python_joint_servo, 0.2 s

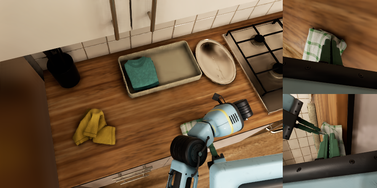R joints 39 -9 -54 131 -42 -83 106, 451 21 936, 94 13 -32, -28 -24 -93, 2. L joints 140 -8 -119 62 -77 105 -99, 564 59 951, 4 60 -80, 36 -76 -55, 2. Torso joints 362. Base. Camera 248 348 1944, 42 -1 -91, -2 -100 1
right.servo_j([0.685, -0.150, -0.934, 2.288, -0.740, -1.456, 1.846])
right.gripper.move(0.002)
left.servo_j([2.438, -0.133, -2.069, 1.086, -1.350, 1.828, -1.736])
left.gripper.move(0.002)
torso.move(0.362)
base.move(0.000, 0.000, 0.000)

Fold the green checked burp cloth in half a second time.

right.servo_j([0.666, -0.148, -0.916, 2.293, -0.733, -1.446, 1.872])
right.gripper.move(0.000)
left.servo_j([2.421, -0.162, -2.079, 1.046, -1.354, 1.841, -1.740])
left.gripper.move(0.000)
